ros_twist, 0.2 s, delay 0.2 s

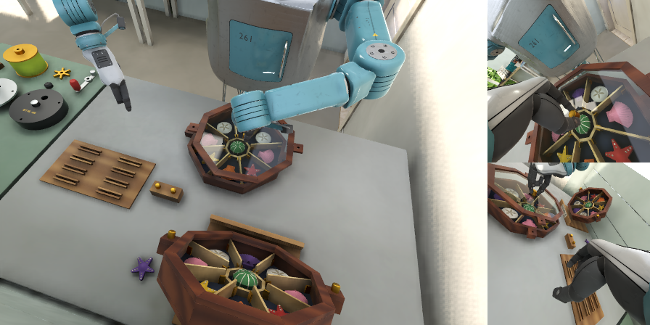R 466 -306 131, 0 0 -100, 71 71 0, 33, tips 15 13 125, 15 80 125, 6 43 74. L 446 43 93, -1 0 -100, 94 33 -1, 6, tips 15 -30 124, 16 -57 125, 7 -45 63. Base. Camera 886 115 629, -54 -8 -84, -26 96 7

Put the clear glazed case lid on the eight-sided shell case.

right_twist: {linear: {x: 0.000, y: 0.000, z: 0.000}, angular: {x: 0.00, y: 0.00, z: 0.00}}
right_gripper: {position: 0.033}
right_thumb: {thumb_x: 0.000, thumb_y: 0.000, thumb_z: 0.000}
right_index: {index_x: 0.000, index_y: 0.000, index_z: 0.000}
right_middle: {middle_x: 0.000, middle_y: 0.000, middle_z: 0.000}
left_twist: {linear: {x: 0.002, y: -0.015, z: -0.049}, angular: {x: 0.00, y: 0.01, z: -0.05}}
left_gripper: {position: 0.000}
left_thumb: {thumb_x: 0.000, thumb_y: 0.000, thumb_z: 0.000}
left_index: {index_x: 0.000, index_y: 0.000, index_z: 0.000}
left_middle: {middle_x: 0.000, middle_y: 0.000, middle_z: 0.000}
cmd_vel: {linear: {x: 0.000, y: 0.000}, angular: {z: 0.00}}
